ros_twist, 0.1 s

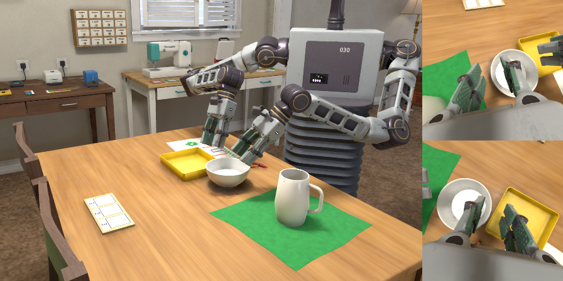R 455 -389 134, 44 -16 -89, -50 -86 -10, 42. L 557 -265 140, 23 -61 -76, -73 -62 28, 42. Camera 1625 -110 571, -91 -22 -34, -24 97 1

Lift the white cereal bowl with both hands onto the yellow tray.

right_twist: {linear: {x: 0.000, y: 0.000, z: 0.000}, angular: {x: 0.00, y: 0.00, z: 0.00}}
right_gripper: {position: 0.042}
left_twist: {linear: {x: 0.000, y: 0.000, z: 0.000}, angular: {x: 0.00, y: 0.00, z: 0.00}}
left_gripper: {position: 0.042}
